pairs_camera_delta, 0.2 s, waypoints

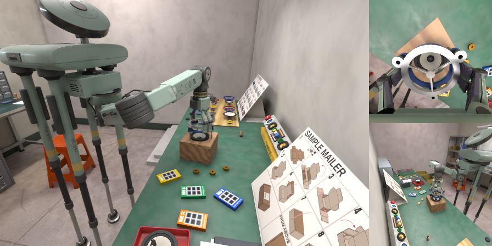R 72 16 912, 1 92 40, 52 33 -78, 104. Base. Camera 533, -2 -92 -40

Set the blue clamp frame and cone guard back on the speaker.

position x=+2 y=+8 z=+4 rotation rx=-0.1 ry=-0.1 rz=+0.1 grip=-8 | base forward=+0 left=+0 turn_left=+0.0
